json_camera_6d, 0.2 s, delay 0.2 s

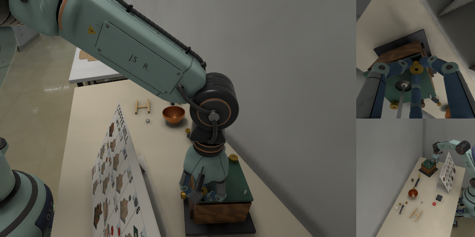R 59 177 439, 1 82 57, -66 -43 62, 18, tips 0 -15 146, 16 8 146, -16 10 146. Base. Camera 1303, -1 -82 -57
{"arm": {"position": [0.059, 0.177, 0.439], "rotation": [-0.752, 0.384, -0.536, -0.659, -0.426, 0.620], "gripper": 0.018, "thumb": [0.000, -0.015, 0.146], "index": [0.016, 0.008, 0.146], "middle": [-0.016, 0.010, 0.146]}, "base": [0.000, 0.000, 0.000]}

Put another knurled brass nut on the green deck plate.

{"arm": {"position": [0.058, 0.178, 0.441], "rotation": [-0.985, -0.093, 0.148, 0.175, -0.564, 0.807], "gripper": 0.004, "thumb": [0.000, -0.005, 0.141], "index": [0.001, 0.003, 0.140], "middle": [-0.003, 0.002, 0.139]}, "base": [0.000, 0.000, 0.000]}
